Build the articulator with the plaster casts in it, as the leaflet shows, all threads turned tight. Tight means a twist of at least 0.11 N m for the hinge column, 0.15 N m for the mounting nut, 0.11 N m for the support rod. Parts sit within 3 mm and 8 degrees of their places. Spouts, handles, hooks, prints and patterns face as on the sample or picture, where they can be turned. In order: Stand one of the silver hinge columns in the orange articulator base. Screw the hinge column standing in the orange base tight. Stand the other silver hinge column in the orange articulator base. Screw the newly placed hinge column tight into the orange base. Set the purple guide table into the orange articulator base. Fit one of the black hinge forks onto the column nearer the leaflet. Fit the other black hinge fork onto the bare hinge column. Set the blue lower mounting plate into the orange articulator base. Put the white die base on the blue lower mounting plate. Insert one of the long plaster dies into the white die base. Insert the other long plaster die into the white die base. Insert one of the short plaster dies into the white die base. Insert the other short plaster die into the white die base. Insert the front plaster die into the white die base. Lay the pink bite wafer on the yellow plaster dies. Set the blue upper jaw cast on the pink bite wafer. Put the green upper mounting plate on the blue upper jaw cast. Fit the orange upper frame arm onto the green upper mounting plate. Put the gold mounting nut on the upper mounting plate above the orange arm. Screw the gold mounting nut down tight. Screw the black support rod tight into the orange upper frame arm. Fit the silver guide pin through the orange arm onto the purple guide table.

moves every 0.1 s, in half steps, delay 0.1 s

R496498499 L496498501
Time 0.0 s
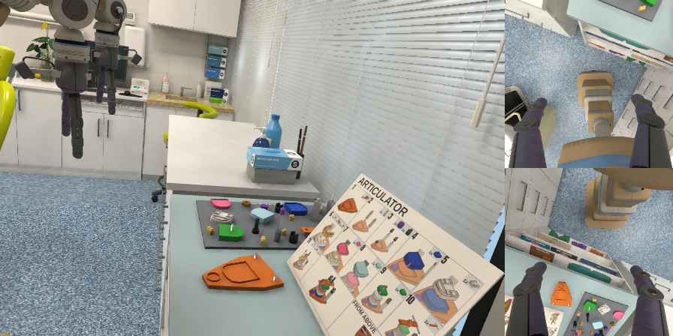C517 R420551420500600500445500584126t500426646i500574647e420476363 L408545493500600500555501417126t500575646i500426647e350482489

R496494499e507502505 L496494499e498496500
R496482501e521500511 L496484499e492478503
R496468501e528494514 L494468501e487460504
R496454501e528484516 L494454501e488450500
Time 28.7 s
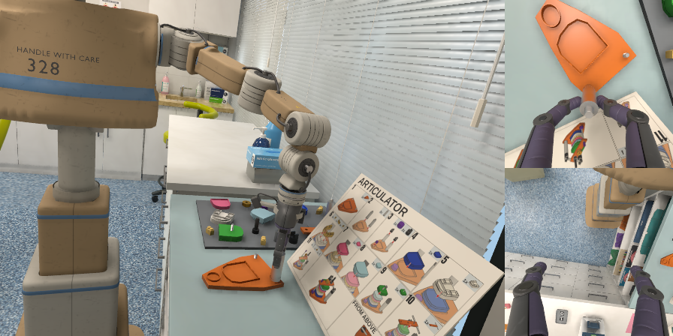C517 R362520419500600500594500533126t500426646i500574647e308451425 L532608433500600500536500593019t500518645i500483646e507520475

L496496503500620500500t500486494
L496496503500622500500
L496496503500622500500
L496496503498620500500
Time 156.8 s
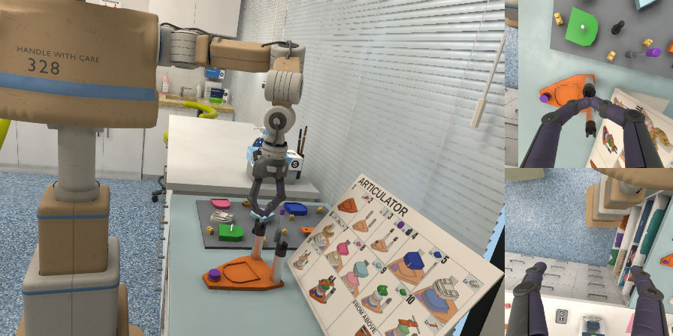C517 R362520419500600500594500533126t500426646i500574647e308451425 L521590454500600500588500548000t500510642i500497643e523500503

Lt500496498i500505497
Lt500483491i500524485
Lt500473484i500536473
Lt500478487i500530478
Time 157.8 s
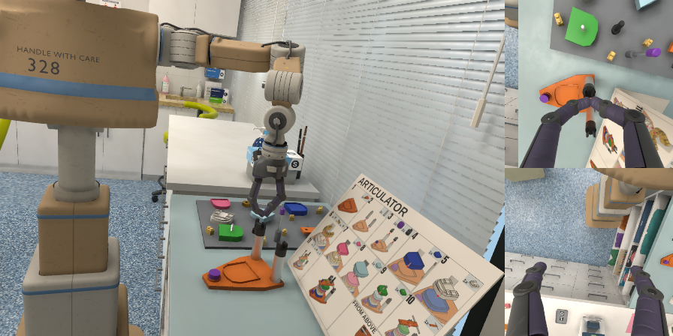C517 R362520419500600500594500533126t500426646i500574647e308451425 L521590454500600500588500548000t500510642i500496642e523500503

Lt500495498i500507497
Lt500481491i500525484
Lt500473484i500536472
Lt500478487i500529477
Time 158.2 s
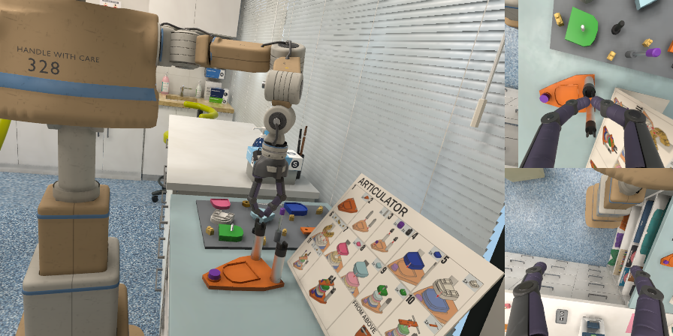C517 R362520419500600500594500533126t500426646i500574647e308451425 L521590454500600500588500548000t500509642i500497643e523500503

Lt500486492i500521486
Lt500492496i500513493
Lt500499499i500504498
Lt500505502i500495503
Lt500507502i500493503
Lt500505502i500493503
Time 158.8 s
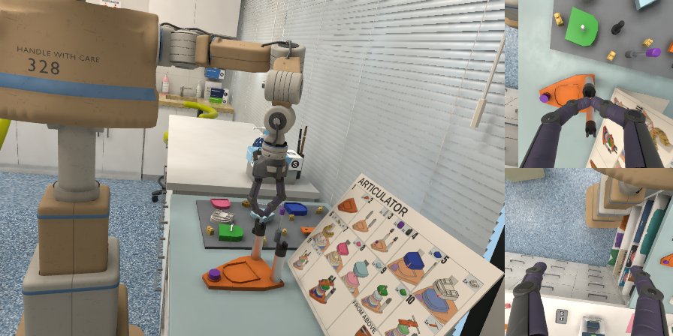C517 R362520419500600500594500533126t500426646i500574647e308451425 L521590454500600500588500548000t500511643i500495643e523500503

Lt500495498i500507497
Lt500481491i500525485
Lt500473484i500536473
L498494502t500479487i500529477
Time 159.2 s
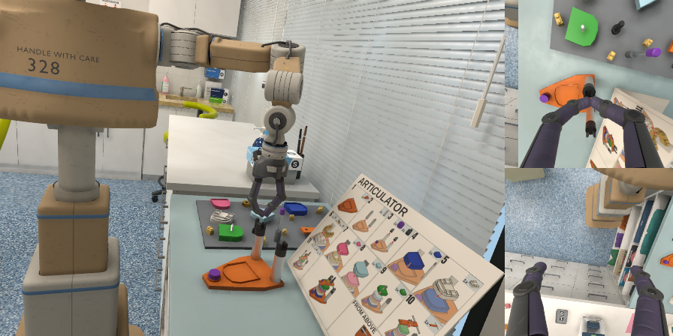C517 R362520419500600500594500533126t500426646i500574647e308451425 L521590454500600500588500548000t500508642i500497642e523500503

L497482504500498500500t500496497i500511492
L500470512500496500500t500526504i500475505e501478508
L510460534500486500500t500540505i500452506e504472529
L521460555500476500500t500539504i500450506e507474551
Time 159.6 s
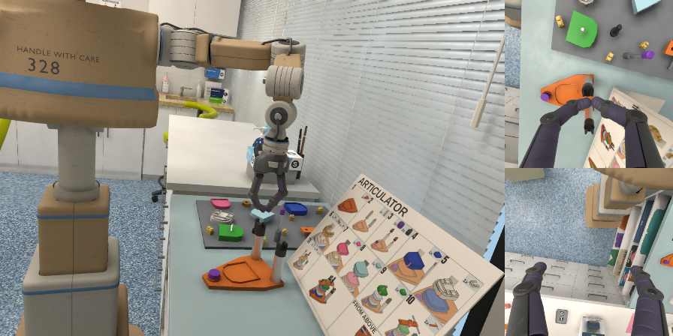C517 R362520419500600500594500533126t500426646i500574647e308451425 L522587455500600500586500550011t500518643i500491643e523499504

L530476579500466500500t500526500i500466501
L536492596500458500500t500510499i500486498
L537508600500454500500t500503500i500497499
L539516602502454500500
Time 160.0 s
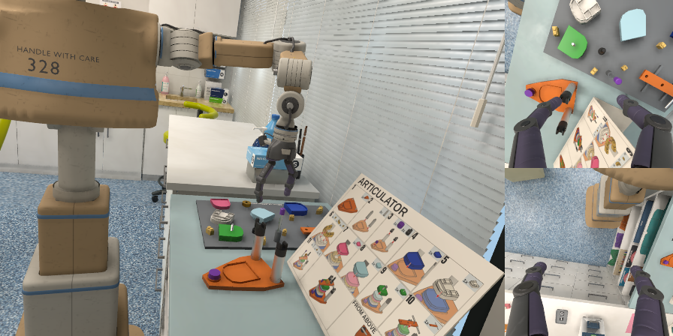C517 R362520419500600500594500533126t500426646i500574647e308451425 L528583471500600500571500570086t500552645i500449647e525497519

L538524604502454500500t500499501i500501500
L537526600502454498500t500498500i500502500
L537530600500454498500
L539534600500454498500
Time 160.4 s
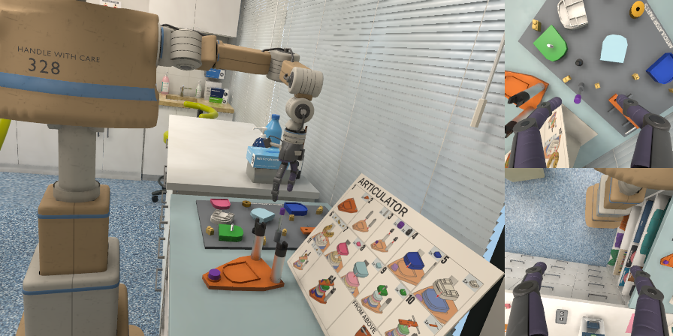C517 R362520419500600500594500533126t500426646i500574647e308451425 L537589492500600500544500590084t500550646i500450647e524504538

L539536600500456500500e480508560
L539538600502456500500i500501500e481492548
L539540600502456498500t500499501e481492540
L537542598500454498500i500501500
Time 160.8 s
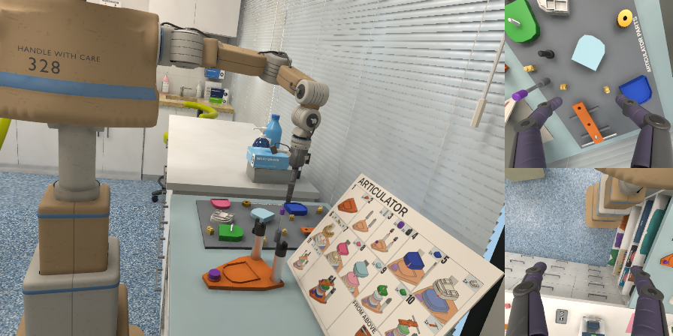C517 R362520419500600500594500533126t500426646i500574647e308451425 L545597512499600500514500599082t500550646i500451647e519507551

L538542594498456498500t500499500
L534544591500460498500
L530542579500466498500
L523538566500470498500
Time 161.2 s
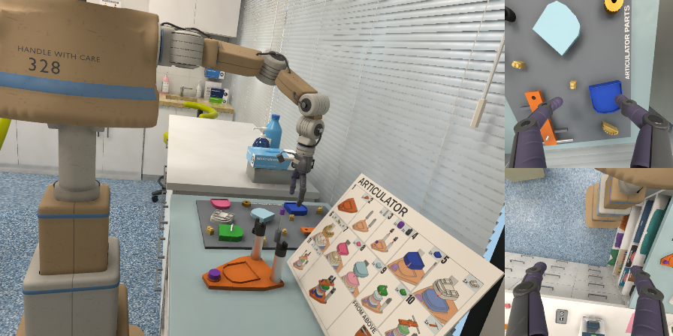C517 R362520419500600500594500533126t500426646i500574647e308451425 L553607531499600500484500599081t500549646i500451647e516507557

L516528545500480498500
L508518527500488498500
L502508512
hold
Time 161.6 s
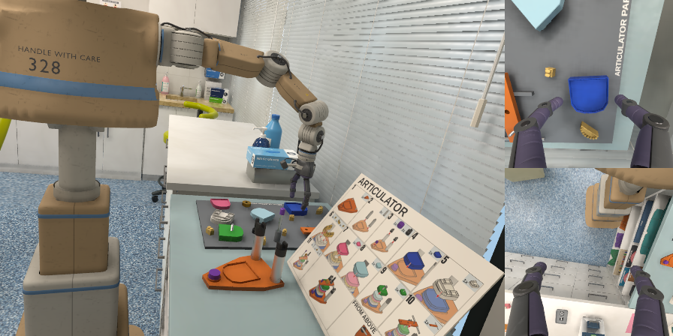C517 R362520419500600500594500533126t500426646i500574647e308451425 L557613539499600500472500596081t500549646i500451647e517508556

hold
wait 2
L498504500
L498514500
L498520500
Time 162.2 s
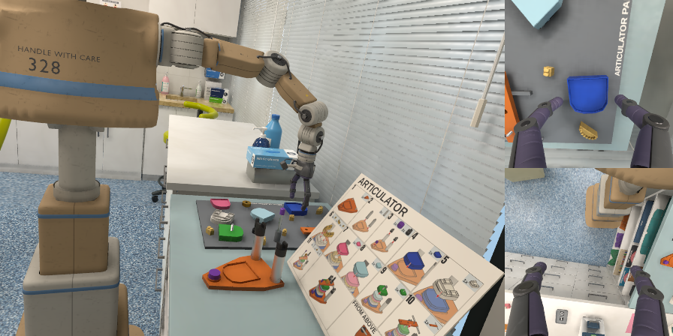C517 R362520419500600500594500533126t500426646i500574647e308451425 L557614540500600500471500596081t500549646i500451647e517509555

L498520500
L496514501e513496480
L496508501
L496504501
